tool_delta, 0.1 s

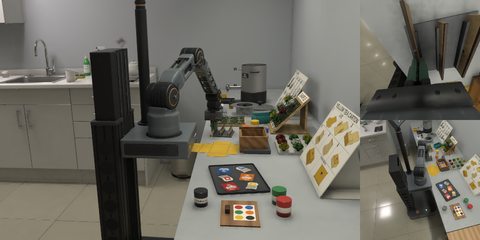R 173 579 2068, 1 100 0, 96 0 -28, 3. Base. Camera 616, -1 25 97, 100 3 0

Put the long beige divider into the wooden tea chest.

R500500482500500500497
